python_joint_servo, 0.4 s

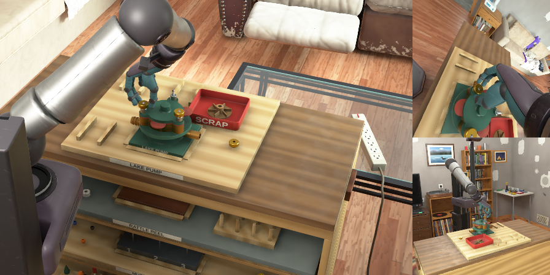R joints 70 47 51 95 -4 51 -90, 495 -179 136, -4 -8 -100, 47 88 -9, 30, tips 15 25 124, 24 69 125, 6 69 125, -10 40 66, -21 40 59. Torso joints 787. Camera -941 -430 1107, 80 5 -60, 9 -100 3
arm.servo_j([1.228, 0.829, 0.895, 1.659, -0.063, 0.892, -1.565])
arm.gripper.move(0.030)
arm.move_thumb(0.015, 0.025, 0.124)
arm.move_index(0.024, 0.069, 0.125)
arm.move_middle(0.006, 0.069, 0.125)
arm.move_ring(-0.010, 0.040, 0.066)
arm.move_little(-0.021, 0.040, 0.059)
torso.move(0.787)

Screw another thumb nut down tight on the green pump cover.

arm.servo_j([1.074, 0.995, 0.954, 1.402, -0.311, 1.412, -2.096])
arm.gripper.move(0.021)
arm.move_thumb(0.015, 0.030, 0.124)
arm.move_index(0.024, 0.065, 0.125)
arm.move_middle(0.006, 0.066, 0.125)
